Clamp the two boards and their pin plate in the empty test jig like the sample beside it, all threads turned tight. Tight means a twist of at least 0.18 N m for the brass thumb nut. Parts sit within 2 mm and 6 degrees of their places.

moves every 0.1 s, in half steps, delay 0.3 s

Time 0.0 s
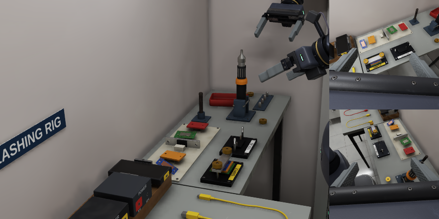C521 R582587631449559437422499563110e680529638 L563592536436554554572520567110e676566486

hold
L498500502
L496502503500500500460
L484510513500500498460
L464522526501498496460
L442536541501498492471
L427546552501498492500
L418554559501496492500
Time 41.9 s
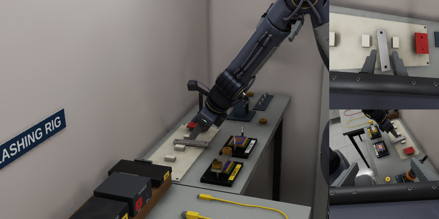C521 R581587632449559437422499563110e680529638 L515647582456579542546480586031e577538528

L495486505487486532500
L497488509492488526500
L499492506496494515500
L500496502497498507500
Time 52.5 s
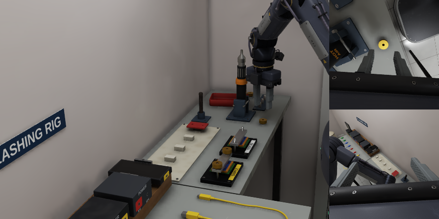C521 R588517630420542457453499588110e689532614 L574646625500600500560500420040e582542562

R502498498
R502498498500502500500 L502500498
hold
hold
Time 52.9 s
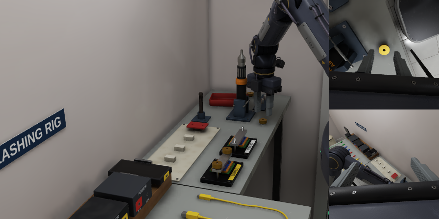C521 R588514629419541458454499589110e689532614 L574651626500600500560500420040e581544565

hold
hold
hold
R503498495
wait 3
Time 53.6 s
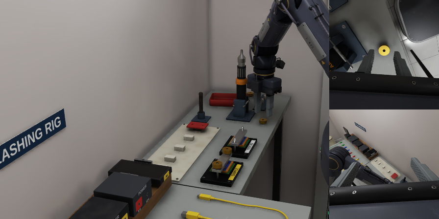C521 R588514629418541459455499589110e689532613 L574651625500600500560500420040e581544564

L500502498
L502508498
L502518500
L502526500
L502528498
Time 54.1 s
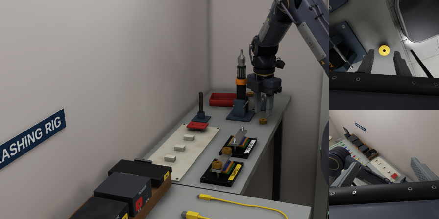C521 R588513629418541459455499589110e689532613 L574651625500600500560500420040e581544565

L502522498
L502516498
L502508500
hold
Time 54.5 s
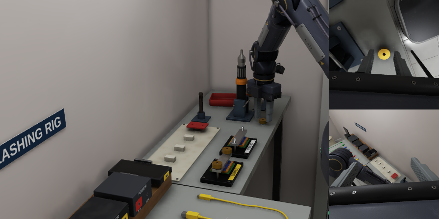C521 R588513629418541459455499589110e689532613 L574657625500600500560500420040e580546568

hold
L500498498500500500477
hold
hold
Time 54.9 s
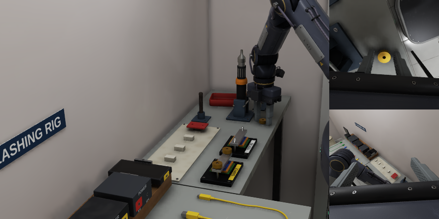C521 R588513629418541459455499589110e689532613 L574659626500600500560500420040e580547568

hold
hold
hold
hold
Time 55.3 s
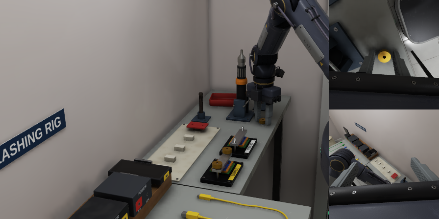C521 R588513629418541459455499589110e689532613 L574659626500600500560500420025e579547568

hold
L502494498500500502490
L502488498
L502468498
L500448498500498500500
L496434488500490500500
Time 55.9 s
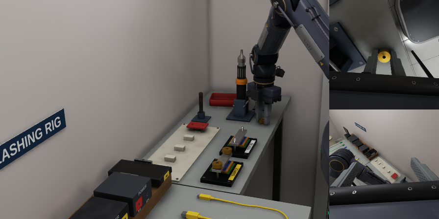C521 R588513629418541459455499589110e689532613 L574657625499600500560500420025e580546568

L488434474500478500500
L470450448500452500500
L453472422500428500500e509474438
L445488405500412500500
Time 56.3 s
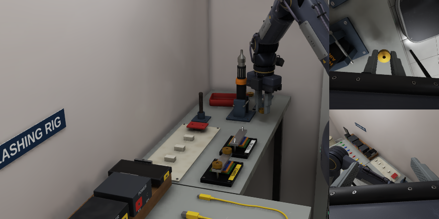C521 R588513629418541459455499589110e689532613 L573645623499600500566500425025e583541560

L437496396500402500500
L442502402500408500500
L450504413500418500500
L464506435500438500500
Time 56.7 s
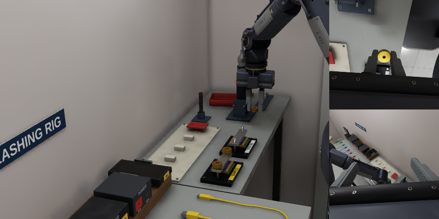C521 R588513629418541459455499589110e689532613 L561641604500600500598500480025e586535547

L475508459498462500500
L489506481498484500500
L497504494
hold
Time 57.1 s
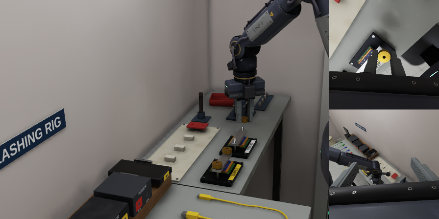C521 R588513629418541459455499589110e689532613 L552643589500600500596500527025e587534541

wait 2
L502500500
L502504500
L502508500
L502510498
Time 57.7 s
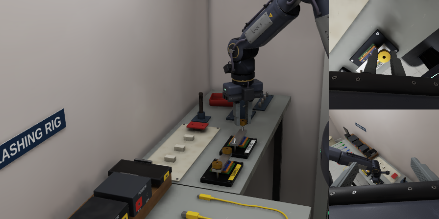C521 R588513629418541459455499589110e689532613 L551644589500600500596500529025e586534541

L502510498
L502508500
L502508500
L502508498
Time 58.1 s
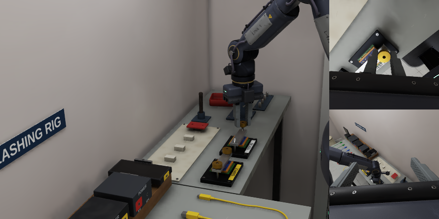C521 R588513629418541459455499589110e689532613 L551646589500600500596500528025e585534542

L502506498
L502498500
hold
hold
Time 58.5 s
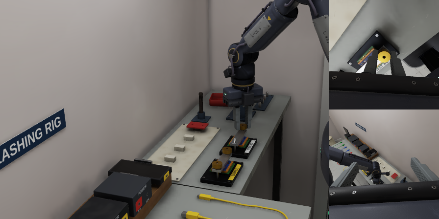C521 R588513629418541459455499589110e689532613 L551647589500600500596500528025e585535543

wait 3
L502498498500528500500
L502498498500562500500
L502498498500588500500
L502498498500606500500
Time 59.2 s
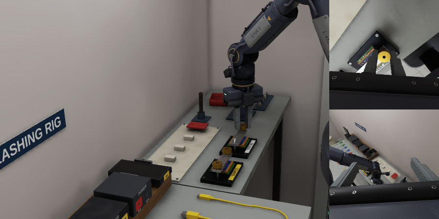C521 R588513629418541459455499589110e689532613 L551647589500600500598500520025e584535543

L502498500500614500500
L502498500500618500500
L502498500500618500500
L502498500500614500500
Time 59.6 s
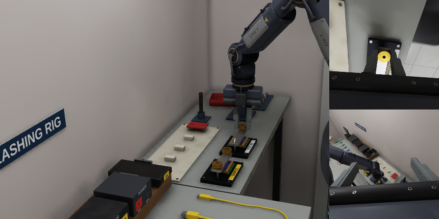C521 R588513629418541459455499589110e689532613 L551647589500600500586500448025e581536539

L502498500500618500500e476514475
L502498500500618500500
L502498500500618500500
L502498500500616500500
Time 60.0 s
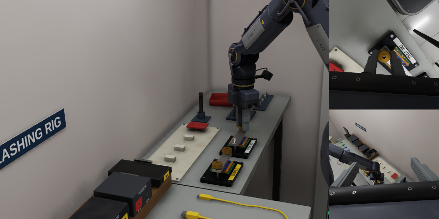C521 R588513629418541459455499589110e689532613 L551647589500600500514500401025e576539534

L502498500500618500500
L502498500500618500500
L502498500500614500500
L502498500500618500500e474520478
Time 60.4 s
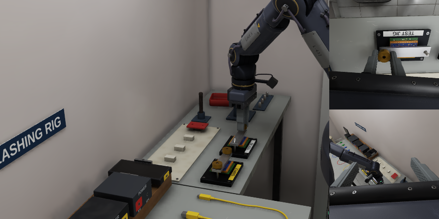C521 R588513629418541459455499589110e689532613 L551647589500600500432500427025e572542530

L502498500500616500500
L502498500500616500500
L502498500500616500500
L502498500500618500500
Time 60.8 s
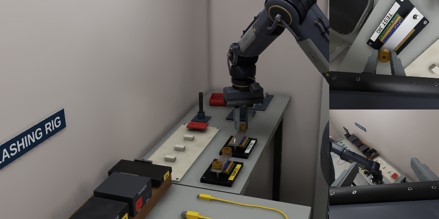C521 R588513629418541459455499589110e689531613 L551647589500600500400500506025e567545525

L502498500500616500500
L502498500500618498500e475528482
L502498500500616500500
L502498500500618500500
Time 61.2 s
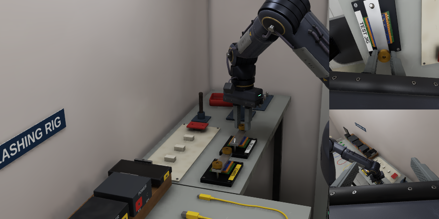C521 R588513629418541459455499589110e689531613 L551647589500600500441500581025e563550522

L502498500500618500500
L502498500500616500500e475532484
L502498500500618500500
L502500500500614500510
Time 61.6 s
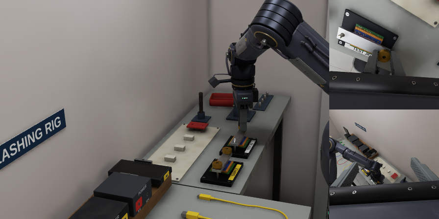C521 R588513629418541459455499589110e689532613 L551648589500600500524500597025e558556519

L502500500500596500509
L502500500500576500500
L502500498500542500500
hold
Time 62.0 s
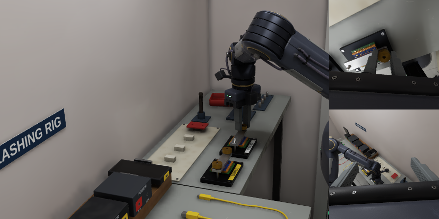C521 R588513629418541459455499589110e689531613 L551648589500600499588500548033e553562516

L502498500500502500500
hold
hold
hold
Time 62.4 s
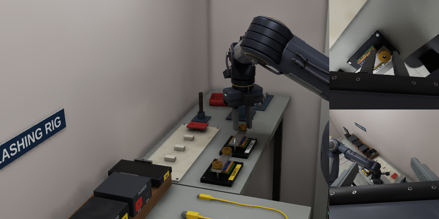C521 R588513629418541459455499589110e689531613 L551648589500600499595500530034e553563515

L502498500500470500500
L502498500500438500500e509488505
L504498499500412500500
L504500497500392500500
L502500500500384500500
L502498500500384500500
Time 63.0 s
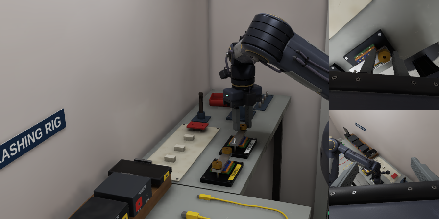C521 R588513629418541459455499589110e689532613 L551648589500600499581500558034e554561516

L502498500500382500500e518474511
L502498500500382500500
L502498500500384500500
L502498500500382500500
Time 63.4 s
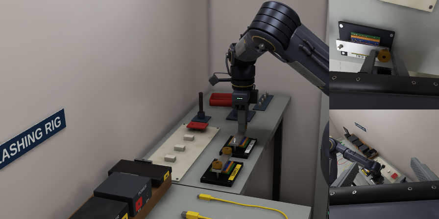C521 R588513629418541459455499589110e689532613 L551648589501600500508500600034e559554519

L502498500500384500500
L502500500500382500500
L502498500500382500500e519482517
L502498500498382500500
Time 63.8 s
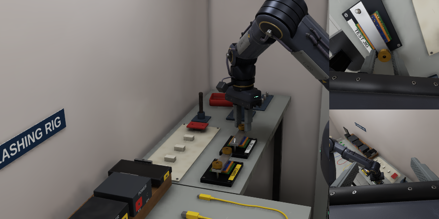C521 R588513629418541459455499589110e689531613 L552648589501600501428500570034e564548523

L500498500500382500500
L500498500500384500500
L502500500500384500500
L502498500500382500500
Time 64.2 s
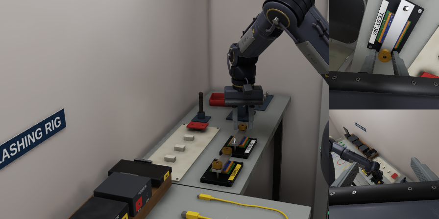C521 R588513629418541459455499589110e689531613 L552648589500600500401500487034e569544527

L502498500500384500500e517490516
L500500500500382500500
L500500498500382500500
L502498500500384500500
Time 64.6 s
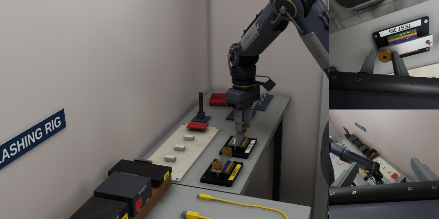C521 R588513629418541459455499589110e689532613 L552648589500600500446500416034e573541531

L502498500500384500500
L502498500500382500500
L502498498500384500500
L502498498500384500500
